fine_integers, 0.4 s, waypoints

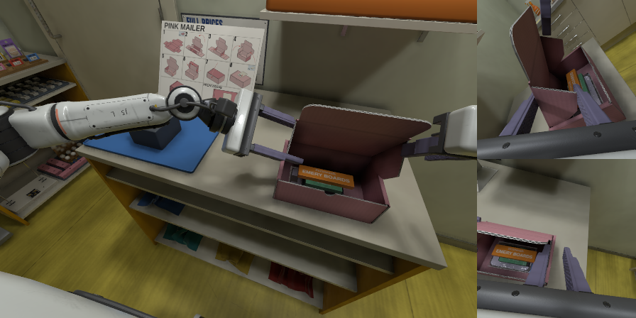R 474 -216 988, 68 -1 -73, 2 -100 3, 26. L 506 -17 933, 25 -89 -38, -82 1 -57, 67. Base. Head 16 45. Camera 148 23 1218, 68 20 -71, 28 -96 0
47407,-21610,98815,28998,462,11456,2624,50555,-1695,93340,13092,-19613,15046,6662,0,0,0,2808,7865

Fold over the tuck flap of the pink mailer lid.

48614,-23937,101650,28946,8610,12269,6900,50581,-1668,93238,13043,-19758,14958,6080,-1,-3,1,2782,7859
